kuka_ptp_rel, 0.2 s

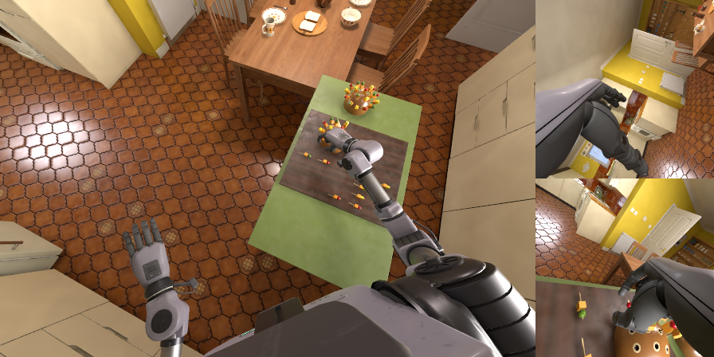R joints -8 32 105 37 -41 -5, 495 -397 120, 27 6 -96, 94 18 28, 15, tips 15 26 124, 22 67 125, 5 43 74, -11 40 66, -27 37 59. L joints -49 22 130 -83 -24 71, 331 315 261, 68 42 -61, -73 29 -62, 96, tips 15 12 123, 26 -105 124, 5 -106 125, -16 -106 122, -40 -102 103. Torso joints 636. Base. Camera 209 -18 840, 29 -11 -95, -35 -94 0

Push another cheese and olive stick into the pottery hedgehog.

R: PTP_REL {A1 0.09, A2 -3.10, A3 -0.25, A4 -6.83, A5 -0.85, A6 9.63}
R: GRIP(14.2)
L: PTP_REL {A1 -0.02, A2 -0.05, A3 0.00, A4 -0.06, A5 0.03, A6 0.03}
